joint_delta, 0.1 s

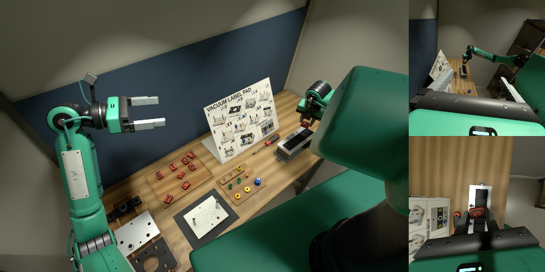R joints 17 64 -12 104 -129 100 80, 519 -566 1018, 11 -26 -96, -91 -42 1, 35. L joints 46 20 -7 109 -70 89 -21, 518 104 1343, -13 -98 -16, -98 11 14, 110. Torso joints 757. Camera 78 161 1696, 62 -27 -73, -43 -90 -2

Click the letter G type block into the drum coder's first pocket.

R497497503432484487556485
